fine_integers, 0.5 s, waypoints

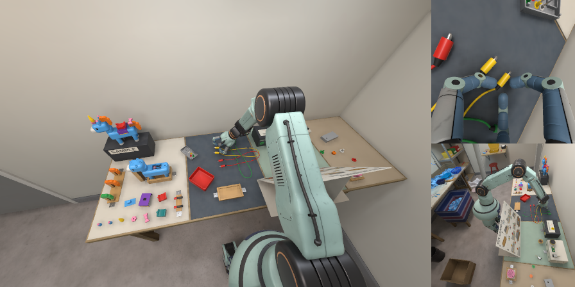R 589 75 17, 20 47 -86, 97 5 25, 25, tips 0 -21 133, 18 10 133, -18 10 133. Base. Camera 44 196 748, 61 -11 -78, -18 -98 0
58915,7490,1662,-19146,-21410,-7527,2531,0,-2064,13294,1793,1014,13283,-1796,1032,13267,0,0,0

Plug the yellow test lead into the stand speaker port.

59041,7493,-74,-19891,-20953,-7687,1907,0,-1521,13273,1293,814,13283,-1396,732,13267,-7,-11,-3
